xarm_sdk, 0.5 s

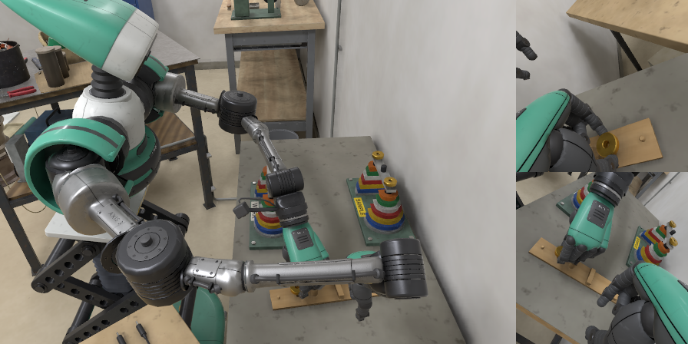R 561 -392 944, 0 0 -100, -5 100 0, 15, tips 15 26 124, 15 68 125, 6 43 74, -10 40 66, -21 39 59. L 470 -278 853, -1 0 -100, -36 93 0, 14, tips 15 -25 124, 16 -64 124, 6 -43 68, -10 -40 60, -21 -39 55. Base. Camera 423 -850 1531, -3 83 -56, 100 1 -5
right.set_servo_cartesian([561.0, -392.3, 944.4, -179.9, 0.3, -176.9])
right.set_gripper_position(134)
right.move_thumb(15.1, 25.5, 124.2)
right.move_index(15.2, 68.0, 125.4)
right.move_middle(6.4, 43.2, 74.2)
right.move_ring(-9.7, 40.3, 66.1)
right.move_little(-21.4, 39.3, 59.4)
left.set_servo_cartesian([469.6, -278.1, 853.4, -180.0, -0.7, -158.7])
left.set_gripper_position(121)
left.move_thumb(15.0, -25.0, 123.7)
left.move_index(15.5, -64.2, 124.4)
left.move_middle(6.1, -43.2, 67.8)
left.move_ring(-9.6, -40.0, 60.4)
left.move_little(-21.1, -39.1, 54.8)
base.move(0.0, 0.0, 0.0)

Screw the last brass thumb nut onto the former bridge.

right.set_gripper_position(138)
right.move_thumb(14.9, 25.1, 124.8)
right.move_index(15.0, 68.3, 125.4)
right.move_middle(6.3, 43.3, 74.1)
right.move_ring(-9.8, 40.3, 65.6)
right.move_little(-21.0, 39.5, 59.4)
left.set_servo_cartesian([470.2, -278.5, 861.6, -180.0, -0.7, -158.7])
left.set_gripper_position(0)
left.move_thumb(15.9, -41.5, 119.8)
left.move_index(17.5, -48.5, 119.6)
left.move_middle(6.1, -44.2, 63.8)
left.move_ring(-9.6, -41.5, 57.4)
left.move_little(-21.3, -40.9, 51.6)
base.move(0.0, 0.1, 0.0)
